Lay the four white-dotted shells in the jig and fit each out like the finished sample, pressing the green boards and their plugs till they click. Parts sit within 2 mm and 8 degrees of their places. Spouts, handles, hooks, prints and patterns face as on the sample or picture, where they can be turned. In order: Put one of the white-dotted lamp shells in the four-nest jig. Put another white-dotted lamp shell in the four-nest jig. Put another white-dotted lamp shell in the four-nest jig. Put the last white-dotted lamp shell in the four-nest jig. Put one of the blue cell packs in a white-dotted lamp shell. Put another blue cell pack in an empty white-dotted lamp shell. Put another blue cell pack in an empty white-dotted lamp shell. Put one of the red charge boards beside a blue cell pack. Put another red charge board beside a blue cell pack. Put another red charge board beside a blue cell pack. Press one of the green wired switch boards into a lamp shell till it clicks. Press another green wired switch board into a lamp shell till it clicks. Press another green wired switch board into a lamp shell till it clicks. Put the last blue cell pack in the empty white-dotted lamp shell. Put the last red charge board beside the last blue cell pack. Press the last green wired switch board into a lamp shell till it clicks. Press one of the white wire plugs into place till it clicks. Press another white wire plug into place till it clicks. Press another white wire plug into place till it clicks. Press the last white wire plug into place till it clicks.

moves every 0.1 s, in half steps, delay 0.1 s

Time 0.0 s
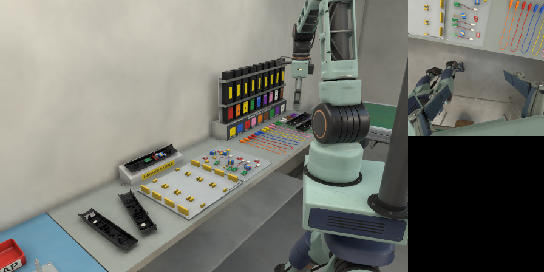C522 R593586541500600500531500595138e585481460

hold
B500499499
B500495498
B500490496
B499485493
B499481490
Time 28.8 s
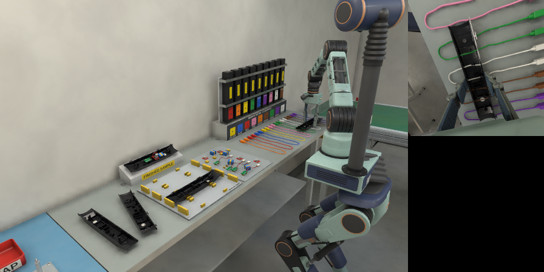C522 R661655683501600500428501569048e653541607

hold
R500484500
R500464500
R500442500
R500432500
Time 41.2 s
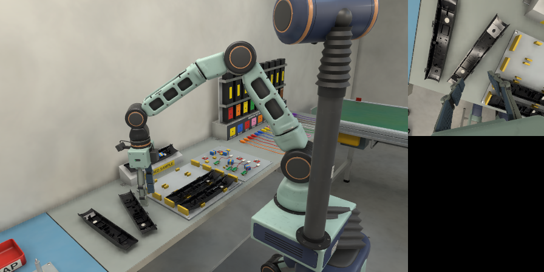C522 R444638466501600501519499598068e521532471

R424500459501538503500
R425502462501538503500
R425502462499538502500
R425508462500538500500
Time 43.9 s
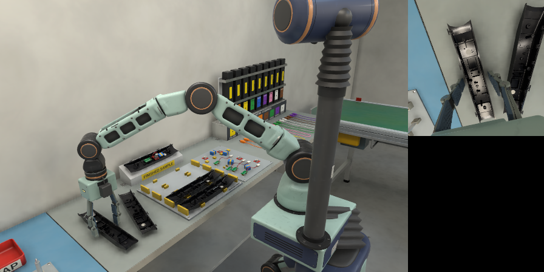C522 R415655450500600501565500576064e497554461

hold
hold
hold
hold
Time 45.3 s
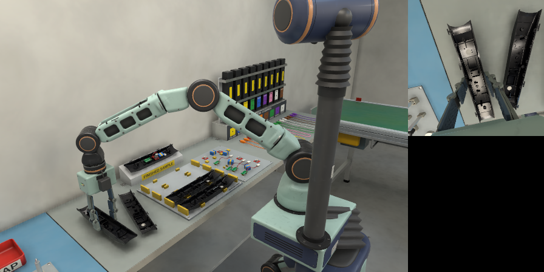C522 R415646450499600501566500576048e500550460

R535452541500526500500
R549476553498534499500
R553492558498538499500
R553502558501540498500
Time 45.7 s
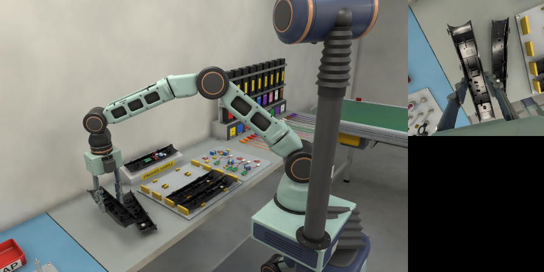C522 R423637459499600500580501560048e509540464

R551502557501538498500
R551502557501538498500
R551500561501540498500
R547500561500538500500
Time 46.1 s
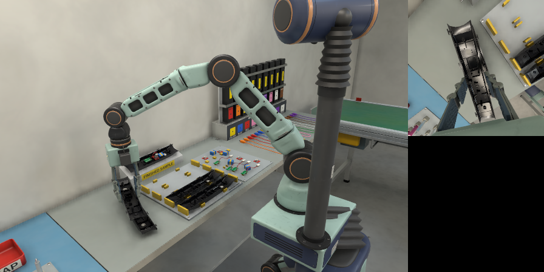C522 R435637472500600500594500535048e517534467

R547500566500538500500
R546500567500540500500
R540500569501540498500
R537500570501538498500
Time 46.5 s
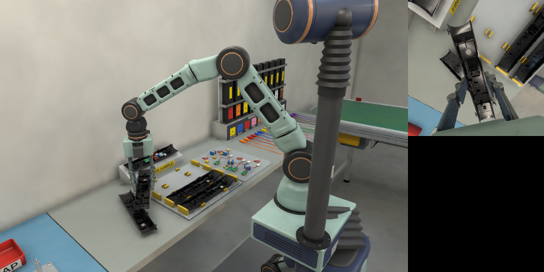C522 R444637486499600500600501505048e523530470

R536502573501538498500e517494523
R535502575500538500500
R531500578500538500500
R528500579500540500500
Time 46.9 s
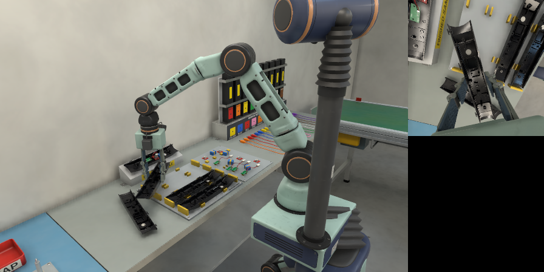C522 R452638503500600500597500477048e526529475

R527500580502540501500
R529502581503538499500
R527502580502538501500
R526510579500538500500
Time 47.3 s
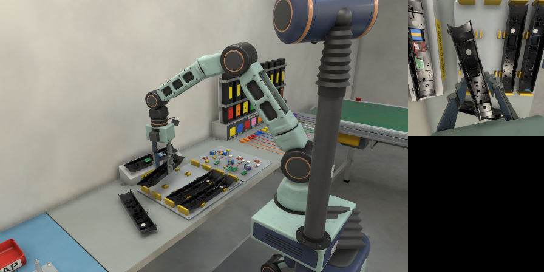C522 R458638520500600501586500449048e527531479

R524520570500534500500
R516530542500520500500
R507534517502508501500
R499524502
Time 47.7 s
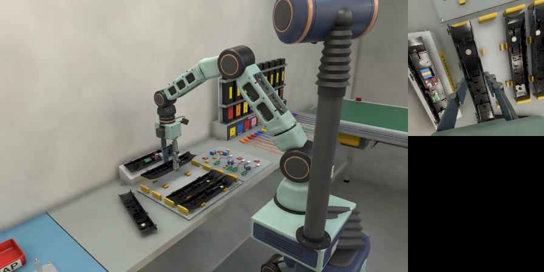C522 R462643532500600500574500433048e525534484

R498512499
R500504500
hold
hold
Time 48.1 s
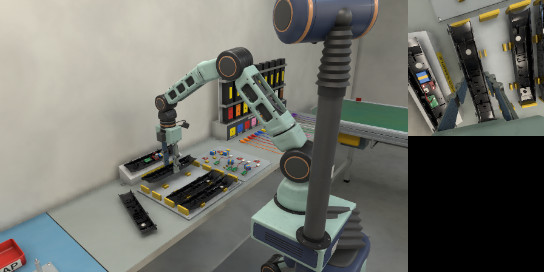C522 R462645533500600501574501432048e524534484

hold
hold
R500512500
R500522500
R501528498
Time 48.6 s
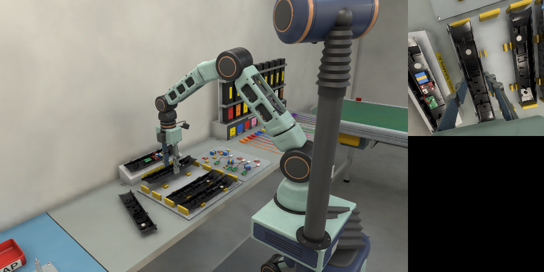C522 R462648532500600501574501432048e523535485

R500524500
R500522500
R500516500
R500508500
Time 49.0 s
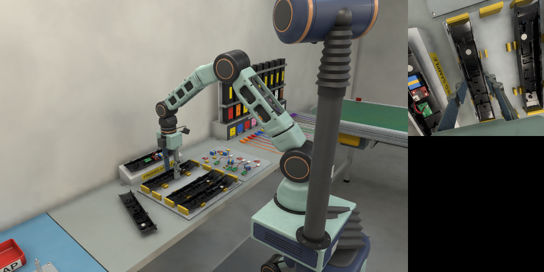C522 R462653532500600501574501432048e522536486

R500502500
hold
hold
R500500500500500500510
hold
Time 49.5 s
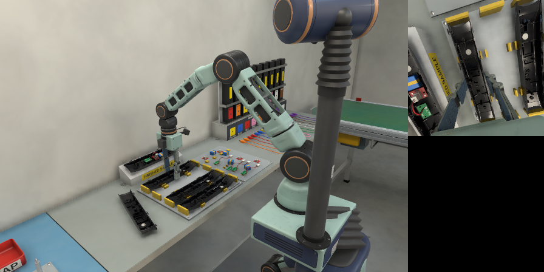C522 R462653532500600501574501433050e522537486

hold
hold
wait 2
R500482500
R499460497500498500500
